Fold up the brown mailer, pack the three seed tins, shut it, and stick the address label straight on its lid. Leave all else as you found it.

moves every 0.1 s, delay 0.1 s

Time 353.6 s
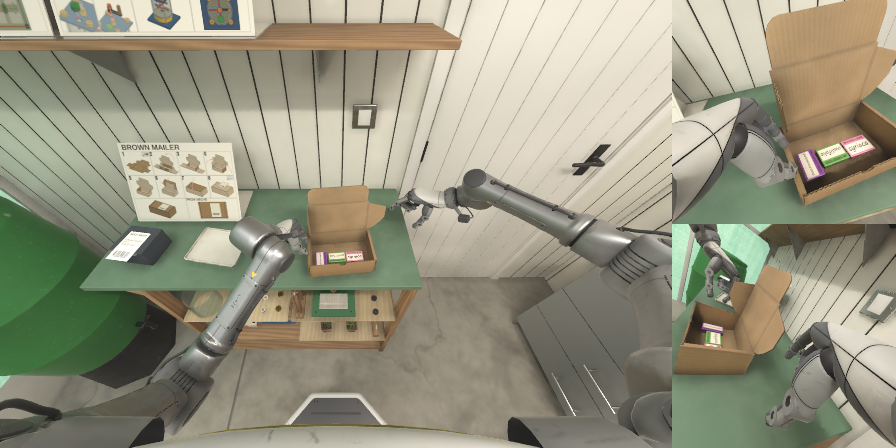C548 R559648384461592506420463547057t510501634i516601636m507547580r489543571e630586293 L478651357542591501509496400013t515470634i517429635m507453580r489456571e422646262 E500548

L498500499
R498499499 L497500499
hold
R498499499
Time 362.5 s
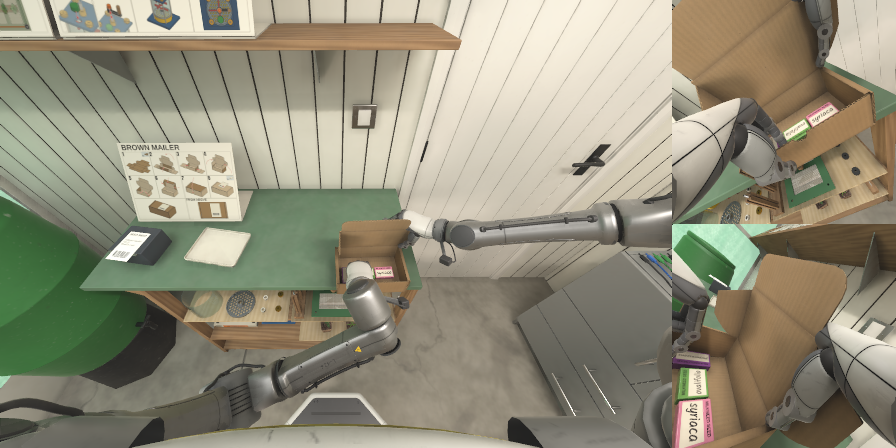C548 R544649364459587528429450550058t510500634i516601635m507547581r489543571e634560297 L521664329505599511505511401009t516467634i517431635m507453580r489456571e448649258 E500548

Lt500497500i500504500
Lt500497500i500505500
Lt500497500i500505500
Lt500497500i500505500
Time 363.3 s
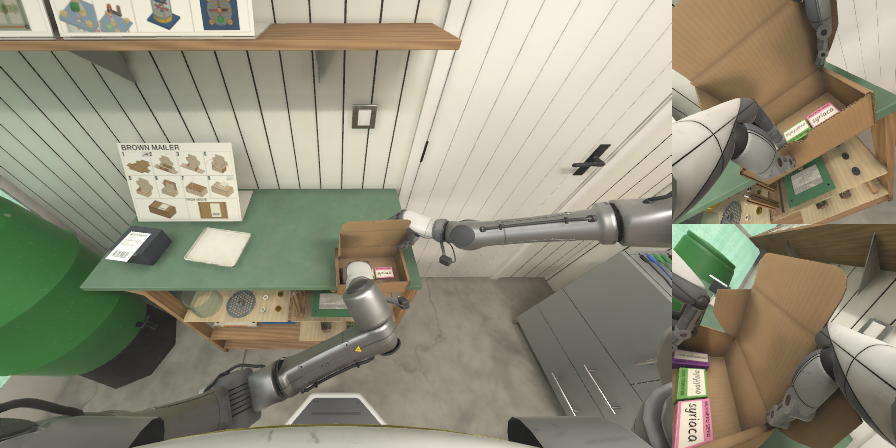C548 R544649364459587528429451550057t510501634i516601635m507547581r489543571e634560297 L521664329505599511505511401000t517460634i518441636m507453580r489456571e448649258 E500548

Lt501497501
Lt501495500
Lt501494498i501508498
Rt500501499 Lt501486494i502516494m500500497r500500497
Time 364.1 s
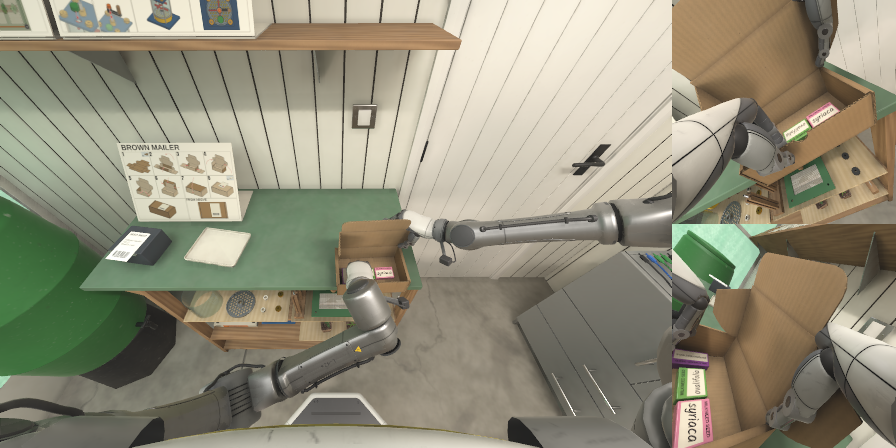C548 R545649364459587527429451550057t511501633i516601635m507547581r489543571e635560296 L521664329505599511505511401000t518456634i518443635m507453576r489456568e448649258 E500548

R514493500497499500500t500500501e513513481 Lt502479491m500500497r500500497
R516493501498499499500e516523474 Lt502479491m500500497r500499497
R513495501498499499500e516539467 Lt502479491m500500497r500499497
R513497500e512547466 Lt502479491m500500497r500499497
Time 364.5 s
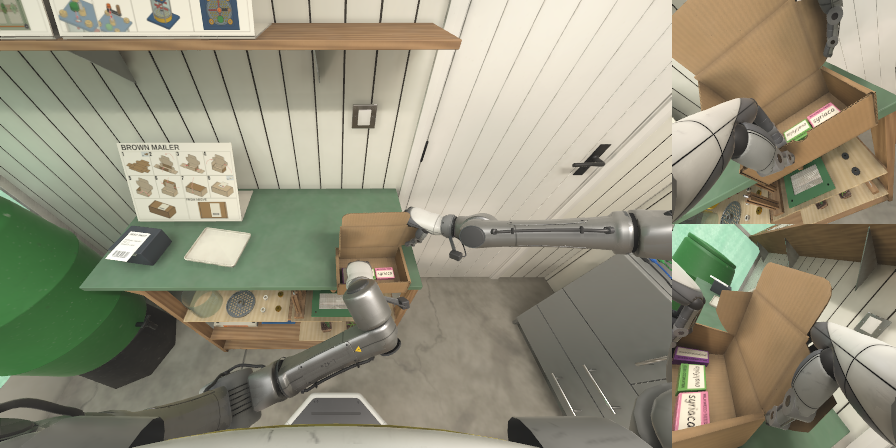C548 R552647365460589523428454551057t510501634i516601635m507547581r489543571e641568286 L521664329505599511505511401000t518456634i518443635m507453572r489456563e448649258 E500548

R513497499499499500500e507536474 Lt502479491m500500497r500499498
R512497500499499499500e503522484 Lt502479491m500499497
R512498501498499499500 Lt502479491r500498499
R520498503498498499500 Lt502479491m500499499
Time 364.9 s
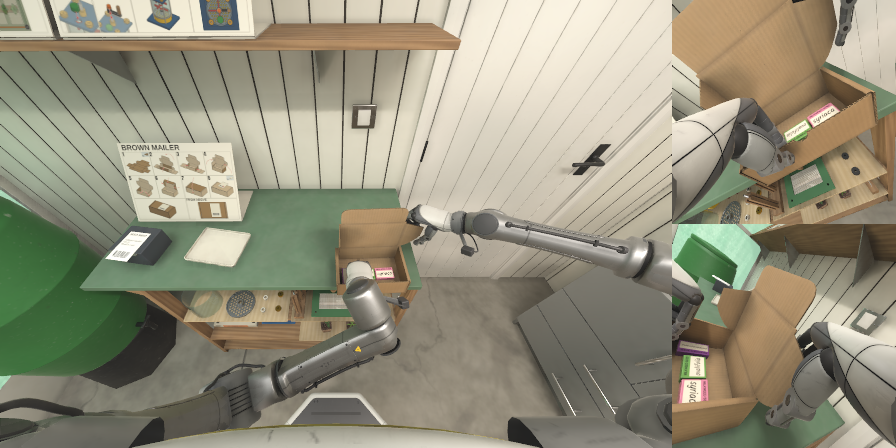C548 R558646366460590520426456551057t510501634i516601635m507547581r489543571e643579277 L521664329505599511505511401000t518456634i518443635m507452568r489454561e448649258 E500548

R527497502497498499500 Lt502479491
R531497501496498499500 Lt502479491
R534498500496497499500 Lt502479491
R536499498496497500500e501503497 Lt502479491
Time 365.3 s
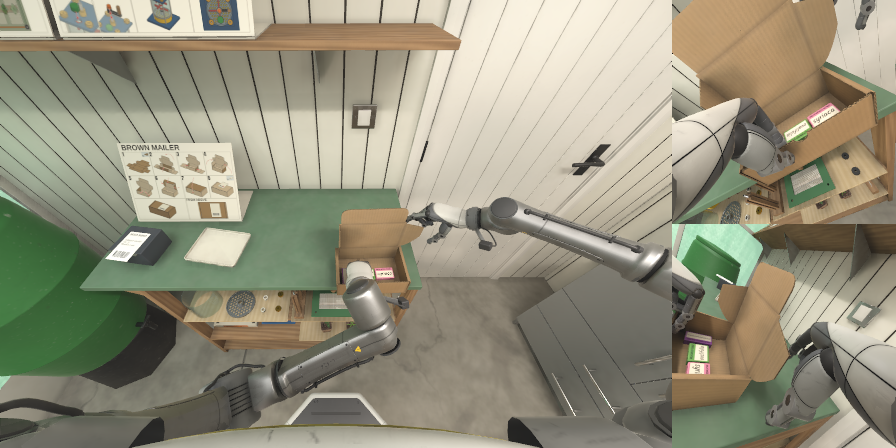C548 R571646366461591514424459551057t510501634i516601635m507547581r489543571e644582273 L521665329505599511505511401000t518456634i518443635m507451568r489453560e448649258 E500548

R534499497496497500500 Lt502479491
R526499498497498499500 Lt502479491
R516500498498499499500 Lt502479491
R507499499 Lt502479491
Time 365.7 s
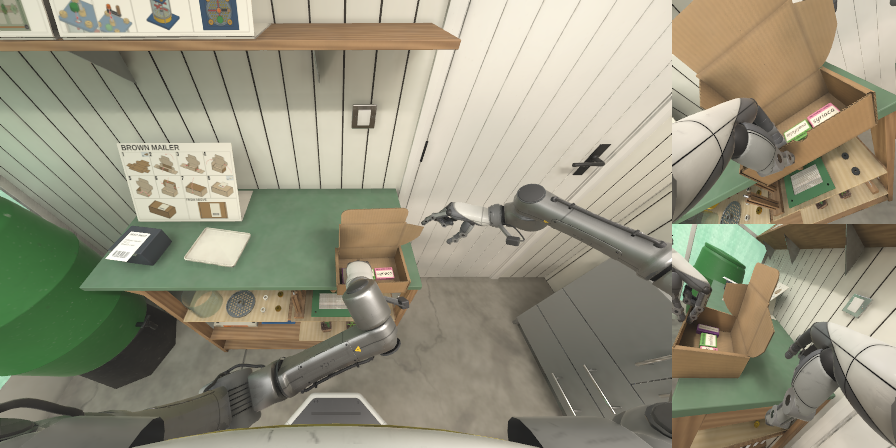C548 R584646366461592509422462550057t510501634i516601635m507547581r489543571e645582271 L521664329505599511505511401000t518456634i518443635m507451568r489453560e448649258 E500548

Lt502479491
Lt502479491
Lt502479491
L498499501t502479491
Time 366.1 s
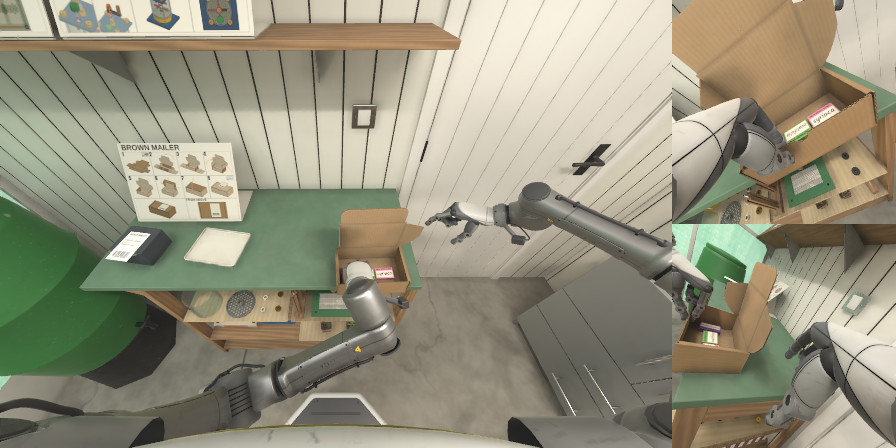C548 R585646366461592508422462550057t510501634i516601635m507547581r489543571e645582271 L521664329505599511505511401000t518456634i518443635m507451568r489453560e448649258 E500548

L496499508t502479491
L494499514500499500500t502479491e498497512
L493499517t502479491
R497499500 L492499516500499500500t502479491
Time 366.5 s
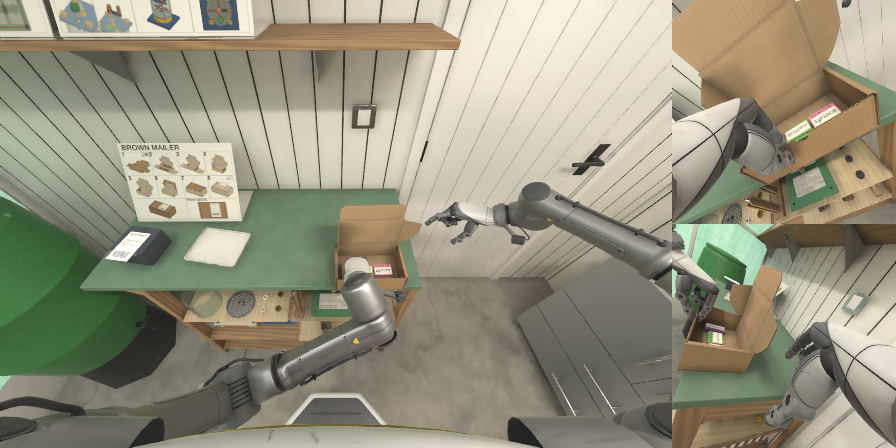C548 R585646366461592508422462550057t510501634i516601635m507547581r489543571e645582271 L519664334504599511506510401000t517456634i518443635m507451568r489453560e447648262 E500548

R494499504 L490499515t502479491
R490499508 L488499515500499500500t502478491
R485499513 L486499514500498500500t502478491
R482499517500500500500 L484499513t502478491
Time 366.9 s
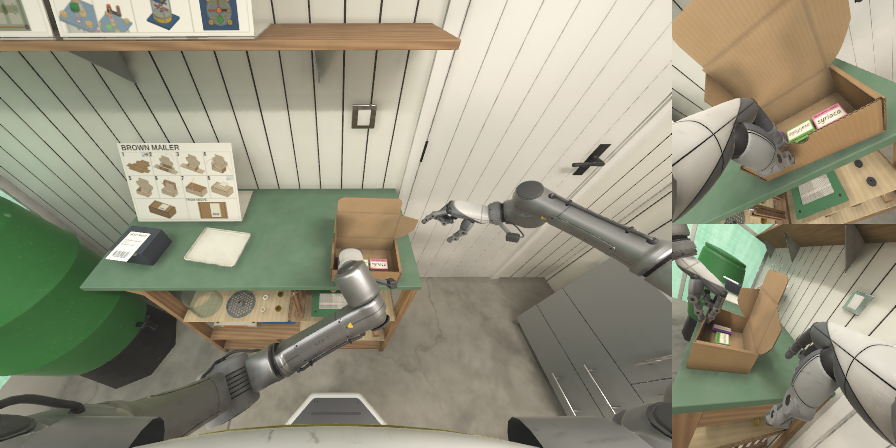C548 R582646370461592508422462550057t510501634i516601635m507547581r489543571e643583275 L514664341504599510508510401000t517456634i518443635m507451568r489453560e445648265 E500548

R478500519 L483499511t502478491e487497508
R477499521 L482499509501499500500t502478491e481495513
R476499522 L481499508501498500500t502479491e478494515
R477500520 L480499508500498500500t502478491e481495513
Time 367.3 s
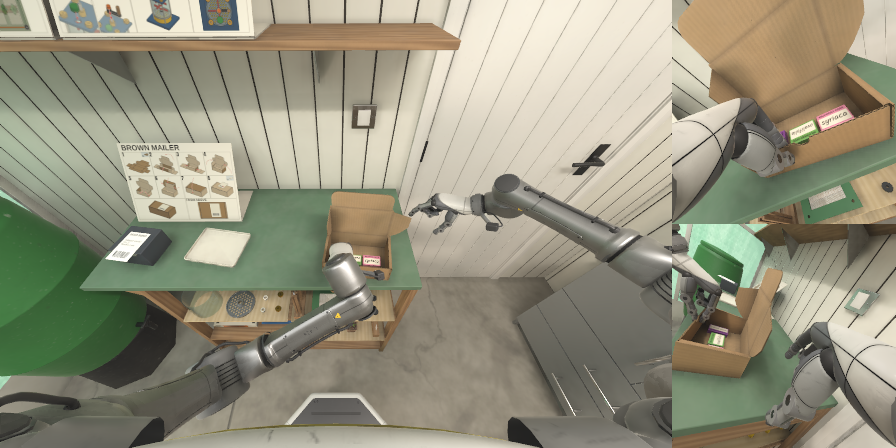C548 R572647379461592507422462550057t510501634i516601635m507547581r489543571e636587284 L507665346504599511510511401000t517457634i518443635m507451568r489453560e437646269 E500548

R481499516 L480499509t502479491e480494513
R485499512 L481499509500499500500t502479491e479492514
R489499509 L483499507500498499500t502479491e484494509
R492499505 L486499505t502478491
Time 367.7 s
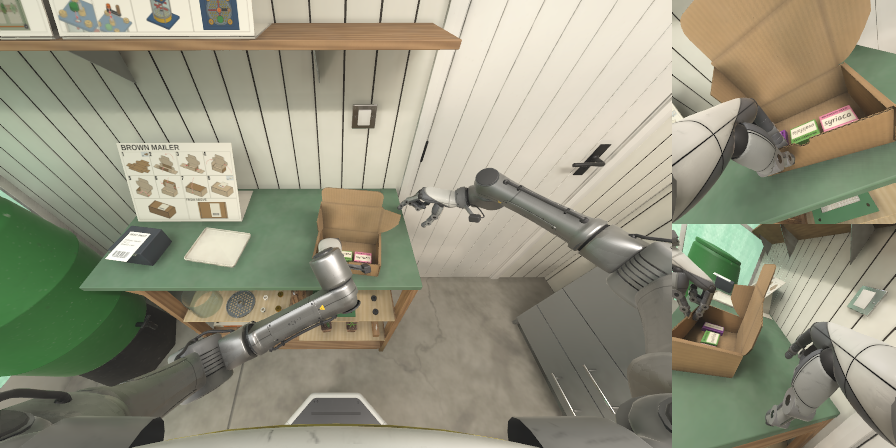C548 R566647385461592507422462550057t510501634i516601635m507547581r489543571e631588291 L499664350504599511512510401000t517457634i518444635m507451568r489453560e429643273 E500548

L492499502t502478491
Lt502478491
Lt502478491
R499499499 Lt502478491
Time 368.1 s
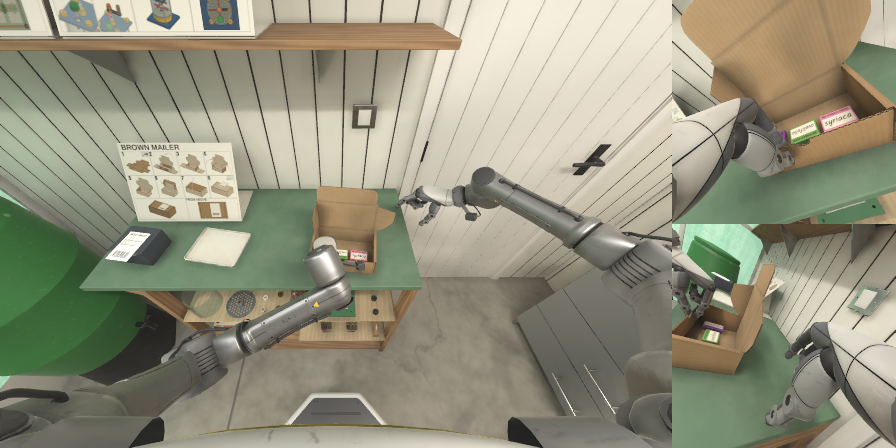C548 R565647386461592508422462550057t510501634i516601635m507547581r489543571e631588291 L498664351504599511512510401000t517457634i518444635m507451568r489453560e428643273 E500548

Lt502478491
Lt502480492i504519492
R499499497 Lt501491497i502509497
R499499495500501500500 Lt500501500i501500500
R499499493500502500500 Li500499500
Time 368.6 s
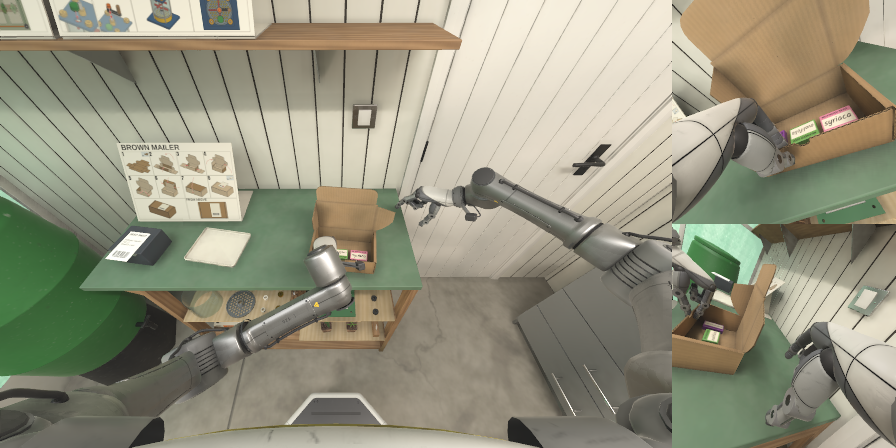C548 R565647385461592508422462551057t510501634i516601635m507547581r489543571e631588291 L498664351504599511512510401000t517458634i518443636m507451568r489453560e428643273 E500548

R498498491500503500500 L499498499
R498498490500503500500 L499491499t500500499i499499500
R498498488500504500500e508492494 L499481499t500501500i500499500
R498499487500504499500 L497475499500501500500t499505500i499494499m500500502r500501502
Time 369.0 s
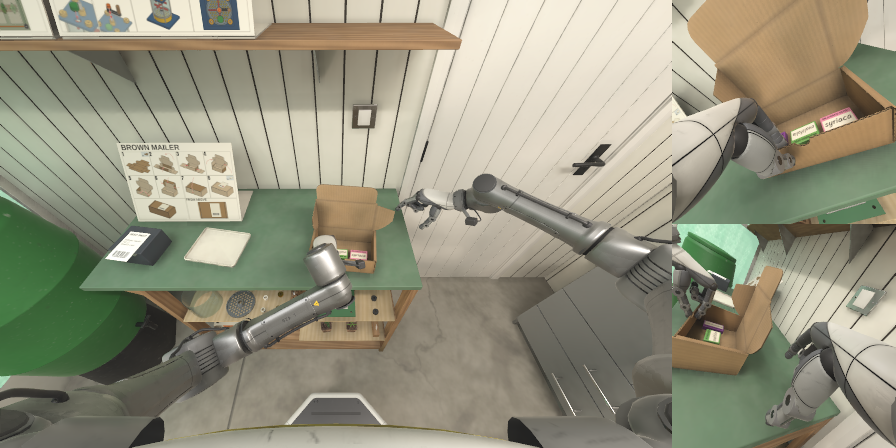C548 R565647381461592510425463555057t510501634i516601635m507547581r489543571e635585287 L497660351504599511512510401000t517460634i518441636m507451568r489453560e428643274 E500548

R498499487500504500500 L494473500500502498500t499510500i499490499m500499504r500502505
R498499488500504500500 L484480502499505494500t499510500i499489500m500501507r500501506
R498499488500504500500 L473489503497509491500t499506500m500504506r500501506e465494496
R497498490500503500500 L466495504497511488500m500502505r500501505e455493491
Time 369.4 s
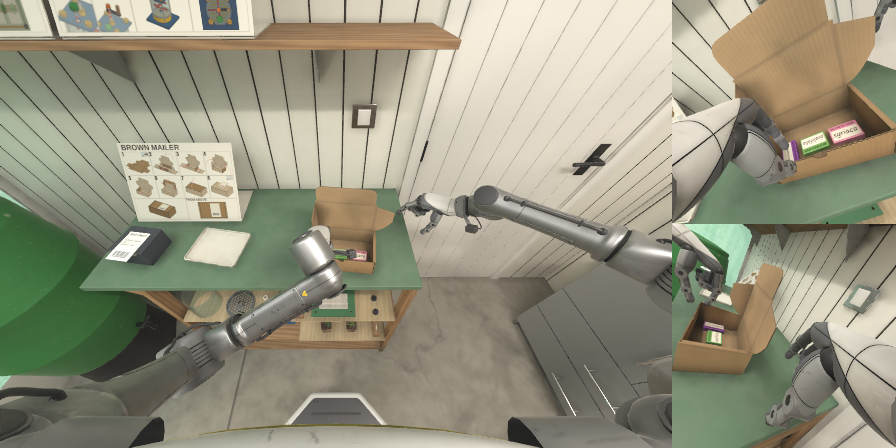C548 R564647377462592512429463559057t510501634i516601635m507547581r489543571e639581283 L491652352513599508505508400012t515470634i517430635m507453575r489455567e420641275 E500548

R497498492500502500500 L464497504497511487500m500501504r500502504e454492487
R498499493 L469498509496510487500
R499499495501501500500 L475499516495508487500m500500502
R500500497 L484500522494504488500m499499502
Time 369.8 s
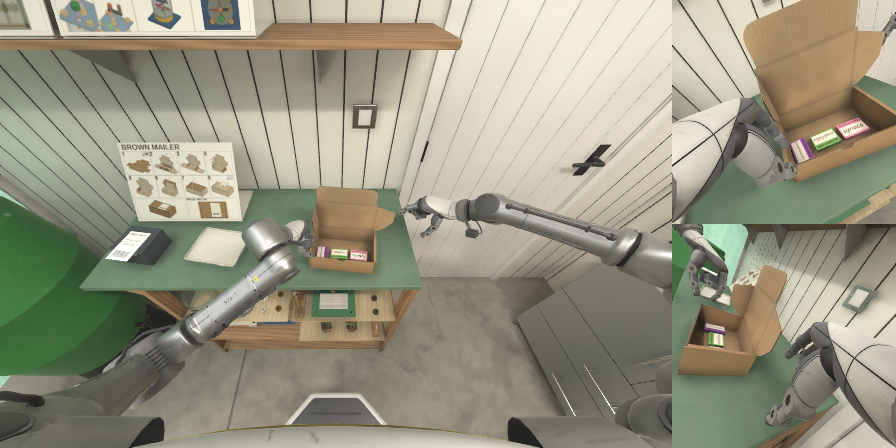C548 R564647374463592513430463561057t510501634i516601635m507547581r489543571e641579282 L480651356532595498490502400013t515470634i517429635m507454579r489457571e404637272 E500548

R499499498500501500500 L491502524494501490500
L499505519496500494500
L505507511
L506505504
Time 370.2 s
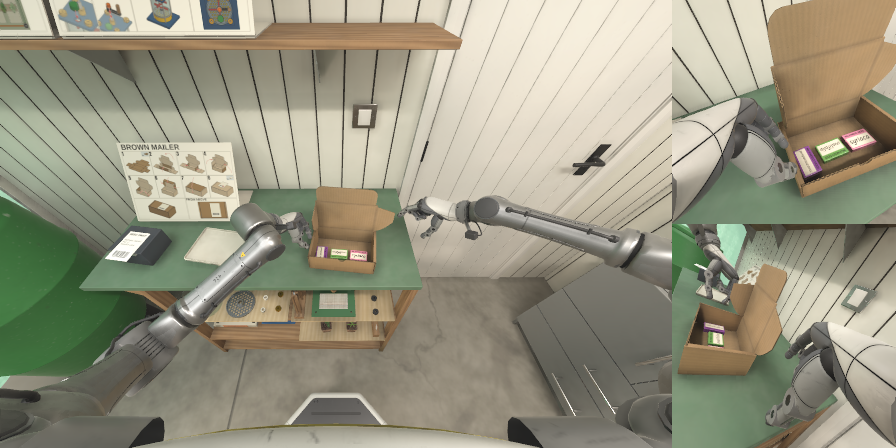C548 R564647374463592514430463561057t510501634i516601635m507547581r489543571e641578281 L480653364541591492489496401013t515470634i517429635m506453580r489457571e404635276 E500548

L502502500
hold
hold
R499499499 L499505500500500499500
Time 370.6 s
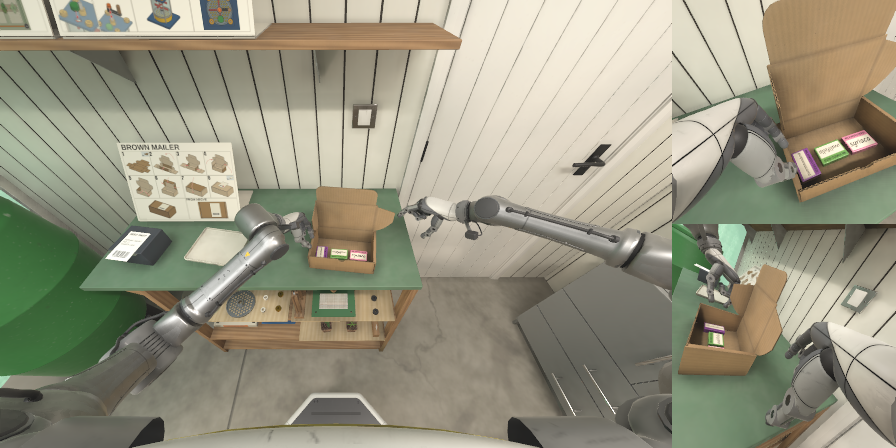C548 R564647374463592514431463561057t510501634i516601635m507547581r489543571e641578282 L480654365541591492489496401013t515470634i517429635m506453580r489457571e404635276 E500548

L499510501
L499511500500501500500
L498510499
L499510499i499499501
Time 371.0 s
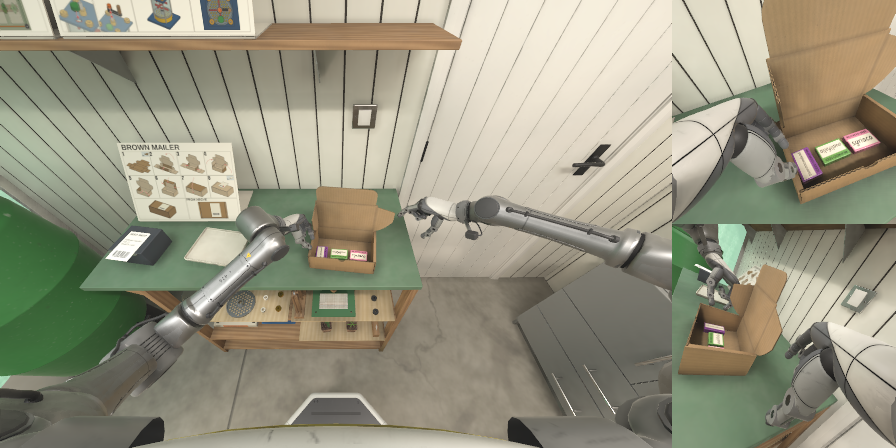C548 R564647374463592514431463561057t510501634i516601635m507547581r489543571e641579282 L480657366542591493488498401012t515470634i517430635m506453580r489457571e405635276 E500548

L499510498499500500500t500498500i499498501
Lt501492498i500504499m500500499r500500499
Lt501487497i500509498m500500496r500500497
Lt501488497
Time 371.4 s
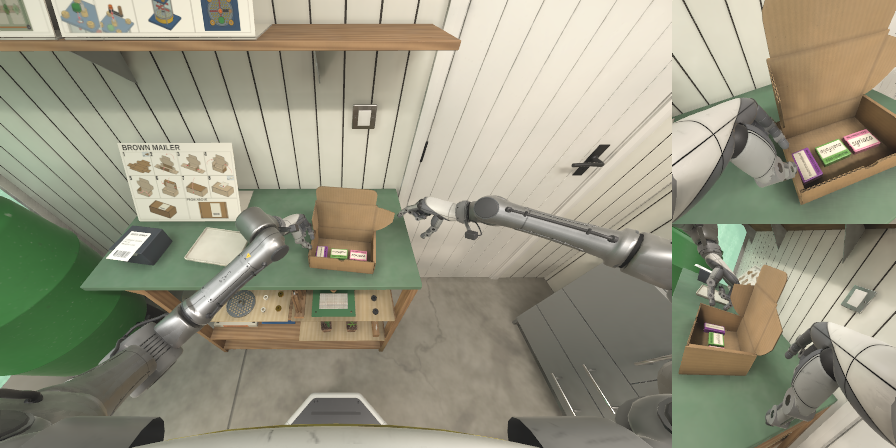C548 R564647374463592514431463561057t510501634i516601635m507547581r489543571e641579282 L480657366542590493488498401006t516465633i518433634m506453578r489457569e405636276 E500548

Lt500493498m500500497r500500497
Re498511497 Lt498510502i498493502m500500502r500500503
Re497524491 L500508495i498490503
Re494533490 Li498489502
